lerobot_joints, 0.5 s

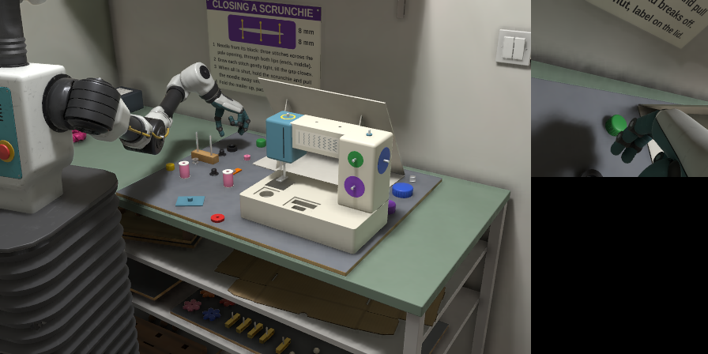R joints 58 -11 52 -37 -84 55, 686 -208 879, 0 0 -100, 63 -77 0, 46, tips 15 17 124, 23 77 126, 7 77 125, -10 40 66, -21 39 59. Torso joints 282. Base. Camera -993 -963 1570, 85 32 -42, 35 -94 -2
{"j1.pos": 57.8, "j2.pos": -10.6, "j3.pos": 51.6, "j4.pos": -37.2, "j5.pos": -83.8, "j6.pos": 55.1, "grip.pos": 48, "thumb_x.pos": 15.2, "thumb_y.pos": 16.5, "thumb_z.pos": 124.2, "index_x.pos": 23.3, "index_y.pos": 77.4, "index_z.pos": 125.5, "middle_x.pos": 6.5, "middle_y.pos": 77.1, "middle_z.pos": 125.3, "ring_x.pos": -9.5, "ring_y.pos": 40.2, "ring_z.pos": 66.1, "little_x.pos": -21.3, "little_y.pos": 38.8, "little_z.pos": 59.4, "t1.pos": 281.6, "forward.pos": 0.0, "left.pos": 0.0, "turn_left.pos": 0.0}

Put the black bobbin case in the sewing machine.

{"j1.pos": 58.1, "j2.pos": -10.6, "j3.pos": 42.5, "j4.pos": -40.1, "j5.pos": -80.0, "j6.pos": 65.9, "grip.pos": 47, "thumb_x.pos": 15.4, "thumb_y.pos": 16.6, "thumb_z.pos": 124.2, "index_x.pos": 23.3, "index_y.pos": 77.4, "index_z.pos": 125.5, "middle_x.pos": 6.5, "middle_y.pos": 76.8, "middle_z.pos": 125.5, "ring_x.pos": -9.6, "ring_y.pos": 39.5, "ring_z.pos": 65.5, "little_x.pos": -21.1, "little_y.pos": 38.8, "little_z.pos": 59.4, "t1.pos": 281.5, "forward.pos": 0.0, "left.pos": 0.1, "turn_left.pos": 0.0}
